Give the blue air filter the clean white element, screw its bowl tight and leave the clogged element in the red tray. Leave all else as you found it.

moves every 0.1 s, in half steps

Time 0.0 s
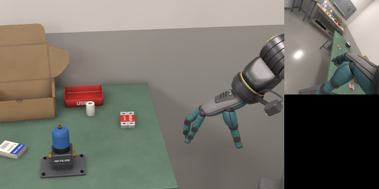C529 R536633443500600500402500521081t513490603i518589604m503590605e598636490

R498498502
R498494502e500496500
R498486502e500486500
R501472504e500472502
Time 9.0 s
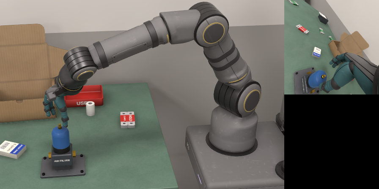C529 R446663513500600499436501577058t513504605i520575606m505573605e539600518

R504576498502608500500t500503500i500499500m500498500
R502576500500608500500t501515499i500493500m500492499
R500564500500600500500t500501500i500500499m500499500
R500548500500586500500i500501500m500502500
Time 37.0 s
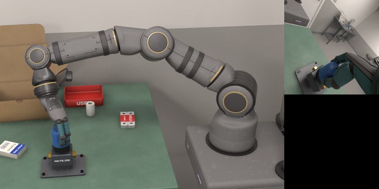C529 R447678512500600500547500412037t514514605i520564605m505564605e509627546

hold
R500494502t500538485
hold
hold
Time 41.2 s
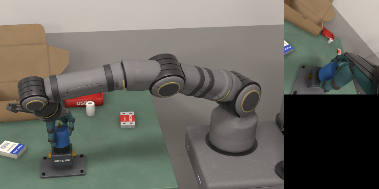C529 R447678512500600500544500590051t513507604i520571606m505571606e514629508

hold
R500500502
Rt500505500i500496500m500495500
hold
R500498502500498500500t500505500i500495500m500495500
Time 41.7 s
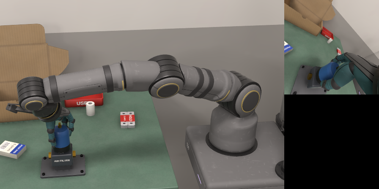C529 R447678512500600500544500590045t513510605i520568606m505568606e514630508

Rt499504500i500495500m500494500
Rt499499500i500495500m500494500
Rt500503500i500498500m500498499
R500500500500498500500t501520497i499492499m500491497
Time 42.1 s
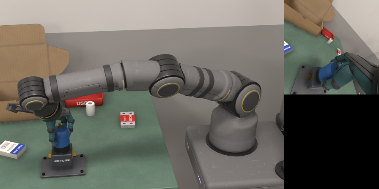C529 R447678513500600500543500590041t513510605i520565606m505565606e514630508

Rt503534490i499485496m499485494
R500500500500490500500t503539486i498481495m499481493
R500498502500470500500t503537486
R500498502500442500500t503538485i498479494m500479492
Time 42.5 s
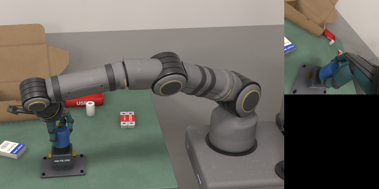C529 R447678512500600500534500594037t514514605i520564605m504564605e515628507

R500498502500412500500
R500498502498390500500
R500498502498378500500
R500498502500374500500
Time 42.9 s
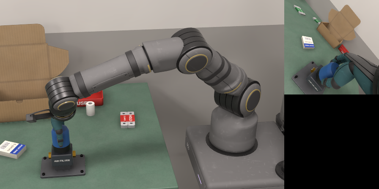C529 R447678512501600500471501596037t514514605i521563605m505564605e528612506

R500498502500372500500
R500498502500372500500
R502498502498372500500
R502500502498376500500
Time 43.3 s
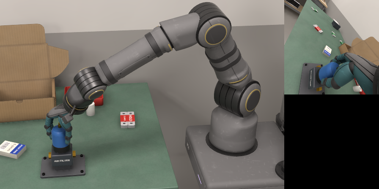C529 R447678512501600500413501549037t514514605i521563605m505564605e540600517

R502500502498386500500
R500500502498396502500
R500500502498402502500
R500500504498404500500
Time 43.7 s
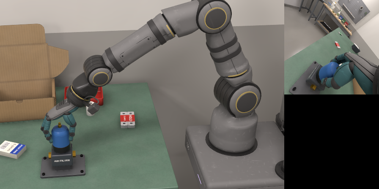C529 R447678512501600501401501488037t514514604i521563605m505564605e542596529

R500500504498404500500
R500500504498394500500
R500498502496384500500
R498496502496376500500
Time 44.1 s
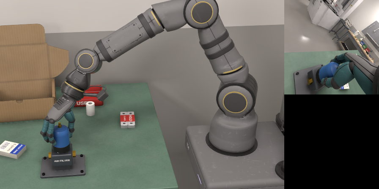C529 R447678512500600502427502432037t514514604i521563605m505564605e537599541

R498496502494372497500
R498494502494372497500t501538485i497480495m499480493
R498494502496374498500
R498494504496388498500
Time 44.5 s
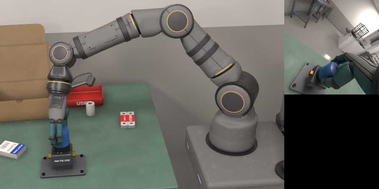C529 R447678512500600501494501400037t514514605i520563605m504563605e523610550

R498494504498406498500
R498494504498440498500
hold
hold
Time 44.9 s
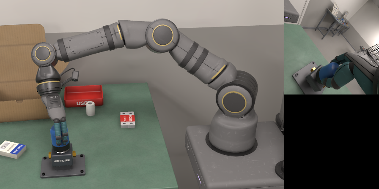C529 R447677512500600500528500404037t514514604i520564605m504564605e514620549

hold
R500498502
R500494502
R500476500500510500500
R500452502500520502500
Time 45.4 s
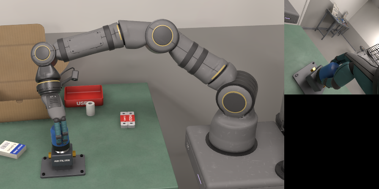C529 R447676512501600500527500404037t513514604i520563605m504564605e514620549

R502430502500530502500
R507418509500538502500
R522432533498544502500
R543456562498548502500
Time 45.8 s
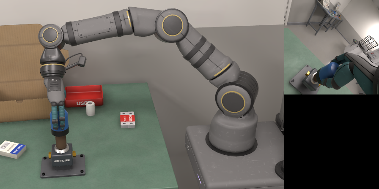C529 R448666513499600500510500400037t513514604i520563605m504564605e521611550

R565484593500550500500
R578504606500552500500
R576538604500552500500
R566572591500550500500
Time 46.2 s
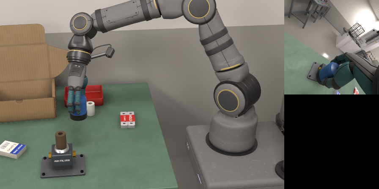C529 R460664530498600500476499403037t513514604i520563605m504564605e540599552

R547606564502548500500
R531624542502544500500
R517622522502540500500
R509604511502532500500
